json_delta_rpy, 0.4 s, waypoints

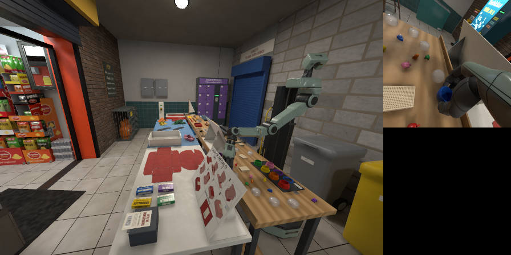R 282 -727 32, 0 0 -100, 84 -54 0, 42, tips 20 25 148, 31 86 150, 8 87 150, -13 49 72. Base. Camera 1046 -1124 565, -95 14 -28, 14 99 2

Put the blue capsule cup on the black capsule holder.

{"arm": {"position": {"x": 15.3, "y": 31.3, "z": 38.6}, "rotation": {"roll": 0.2, "pitch": 0.1, "yaw": 2.4}, "grip": 0.24, "thumb": {"thumb_x": 0.4, "thumb_y": 6.6, "thumb_z": -1.1}, "index": {"index_x": -0.5, "index_y": -3.8, "index_z": -0.6}, "middle": {"middle_x": -0.3, "middle_y": -2.8, "middle_z": -0.8}, "ring": {"ring_x": 0.0, "ring_y": 1.0, "ring_z": -2.5}}, "base": {"forward": 0.1, "left": 0.0, "turn_left": 0.0}}
